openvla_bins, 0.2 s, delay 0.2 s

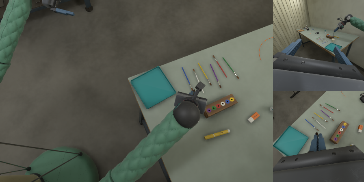R 235 14 902, 34 -30 89, 93 25 -27, 3. L -256 -380 909, 97 26 -2, -26 97 -2, 110. Camera 1033, -1 -34 -94

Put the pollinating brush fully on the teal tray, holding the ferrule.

105 121 136 93 158 75 0 128 128 128 128 128 128 255
